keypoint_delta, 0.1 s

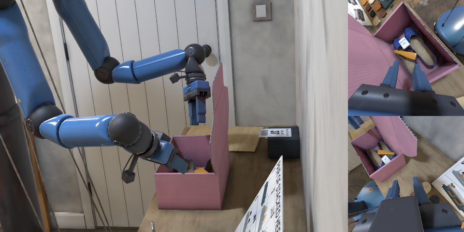R -51 577 1220, 46 70 54, 76 1 -65, 36. L 19 600 1593, -4 85 -52, -48 44 76, 36. Base. Camera 801, -3 34 94, 100 10 0

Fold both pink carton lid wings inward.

R505500498496501501497500502 L514498542519503505472494495 B500500500
